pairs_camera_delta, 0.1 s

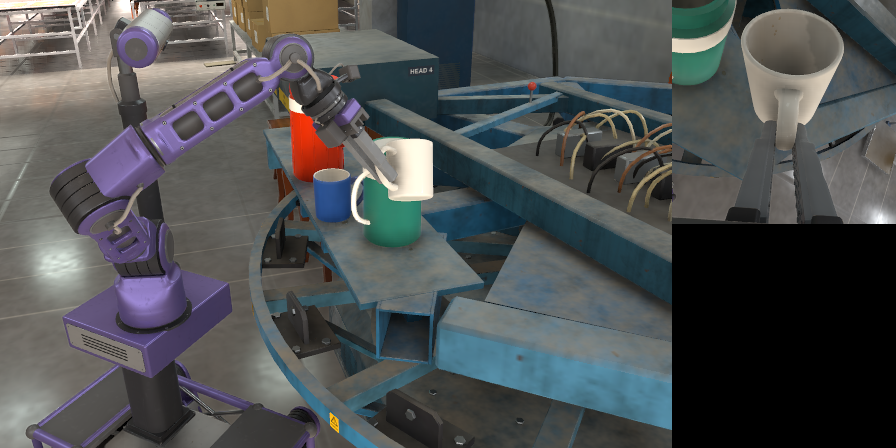R 79 -81 1036, 62 68 40, 60 -8 -80, 14. Camera 573, -3 -90 -43

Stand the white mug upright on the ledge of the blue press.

position x=-10 y=+29 z=+7 rotation rx=+9.5 ry=-0.1 rz=-0.6 grip=-14
